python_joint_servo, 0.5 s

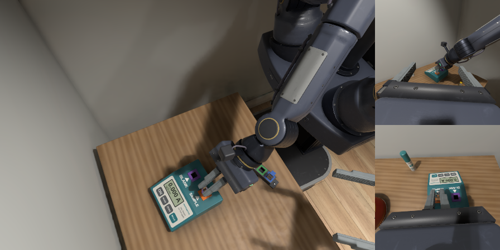R joints -68 71 -34 83 139 -20 84, 542 178 906, 70 6 -71, 9 -100 0, 11. L joints 60 12 -5 125 71 86 21, 354 335 1052, 76 -64 -7, -65 -76 -9, 110. Torso joints 507. Camera 641 312 1539, -18 -43 -88, -91 40 -1
right.servo_j([-1.192, 1.233, -0.594, 1.451, 2.430, -0.343, 1.467])
right.gripper.move(0.011)
left.servo_j([1.051, 0.202, -0.079, 2.182, 1.235, 1.509, 0.370])
left.gripper.move(0.110)
torso.move(0.507)

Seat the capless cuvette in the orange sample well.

right.servo_j([-1.191, 1.242, -0.597, 1.450, 2.427, -0.336, 1.473])
right.gripper.move(0.000)
